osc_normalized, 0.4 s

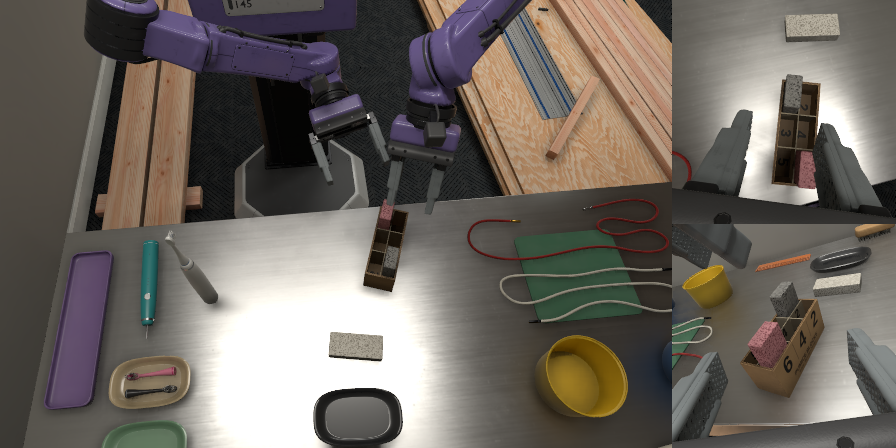R 486 126 122, 93 24 -28, 21 -97 -15, 94. L 595 196 181, 54 -17 -83, -38 -92 -6, 49. Camera 956 45 796, -47 4 -88, 10 100 0

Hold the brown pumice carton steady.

[0.104, 0.262, -0.241, -0.079, -0.038, -0.301, -1.00, 0.164, -0.123, -0.239, 0.003, 0.171, 0.053, 0.07]
